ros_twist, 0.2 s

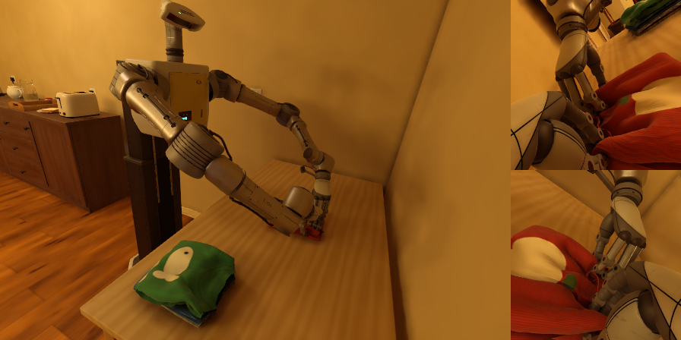R 676 -25 779, 4 13 -99, 28 95 14, 22, tips 17 38 131, 24 74 134, 6 79 134, -11 79 131. L 681 96 784, 5 -16 -99, -30 94 -17, 3, tips 18 -45 132, 26 -63 135, 7 -65 136, -11 -59 132. Base. Camera 777 -768 1313, -37 84 -39, 90 43 8

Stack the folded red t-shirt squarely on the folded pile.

right_twist: {linear: {x: 0.005, y: 0.009, z: 0.001}, angular: {x: 0.05, y: -0.04, z: 0.01}}
right_gripper: {position: 0.005}
right_thumb: {thumb_x: 0.001, thumb_y: -0.002, thumb_z: 0.004}
right_index: {index_x: 0.000, index_y: -0.015, index_z: -0.004}
right_middle: {middle_x: 0.000, middle_y: -0.013, middle_z: -0.002}
right_ring: {ring_x: 0.000, ring_y: -0.023, ring_z: 0.000}
left_twist: {linear: {x: 0.000, y: 0.000, z: 0.000}, angular: {x: 0.00, y: 0.00, z: 0.00}}
left_gripper: {position: 0.000}
left_thumb: {thumb_x: 0.000, thumb_y: 0.000, thumb_z: 0.000}
left_index: {index_x: 0.000, index_y: 0.000, index_z: 0.000}
left_middle: {middle_x: 0.000, middle_y: 0.000, middle_z: 0.000}
left_ring: {ring_x: 0.000, ring_y: 0.000, ring_z: 0.000}
cmd_vel: {linear: {x: 0.000, y: 0.000}, angular: {z: 0.00}}
